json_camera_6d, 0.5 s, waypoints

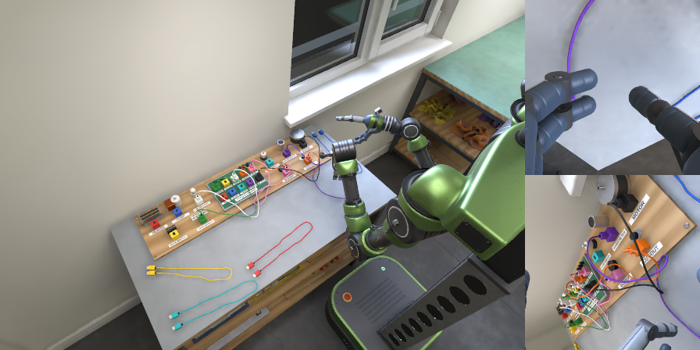R 362 -190 1357, -68 11 72, 65 54 54, 126, tips 0 -75 146, 12 74 146, -12 74 146. L 316 -11 1361, 8 59 81, 15 -81 57, 24, tips 0 22 146, 12 -20 147, -12 -20 147. Base. Camera 1995, -2 -61 -79
{"right": {"position": [0.362, -0.190, 1.357], "rotation": [0.328, -0.838, 0.437, 0.652, 0.535, 0.538], "gripper": 0.126, "thumb": [0.000, -0.075, 0.146], "index": [0.012, 0.074, 0.146], "middle": [-0.012, 0.074, 0.146]}, "left": {"position": [0.316, -0.011, 1.361], "rotation": [-0.985, -0.072, 0.155, 0.149, -0.807, 0.571], "gripper": 0.024, "thumb": [0.000, 0.022, 0.146], "index": [0.012, -0.020, 0.147], "middle": [-0.012, -0.020, 0.147]}, "base": [0.000, 0.000, 0.000]}

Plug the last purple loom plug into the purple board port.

{"right": {"position": [0.362, -0.189, 1.357], "rotation": [0.328, -0.838, 0.436, 0.652, 0.535, 0.537], "gripper": 0.126, "thumb": [0.000, -0.075, 0.145], "index": [0.012, 0.074, 0.146], "middle": [-0.012, 0.074, 0.146]}, "left": {"position": [0.392, 0.056, 1.347], "rotation": [-0.975, -0.166, 0.149, 0.223, -0.773, 0.594], "gripper": 0.024, "thumb": [0.000, 0.022, 0.146], "index": [0.012, -0.020, 0.147], "middle": [-0.012, -0.020, 0.147]}, "base": [0.000, 0.000, 0.000]}
